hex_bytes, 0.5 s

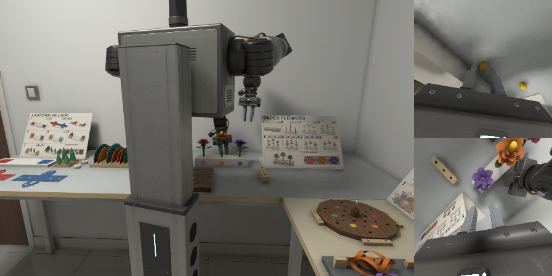R 224 222 1323, -11 98 -17, -83 0 55, 28. L 99 443 1348, 12 98 -17, 82 0 57, 28. Base. Camera 474, 0 24 97, 100 1 0

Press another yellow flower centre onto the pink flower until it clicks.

800800800800800800BF680A805848806813801E9B800800800
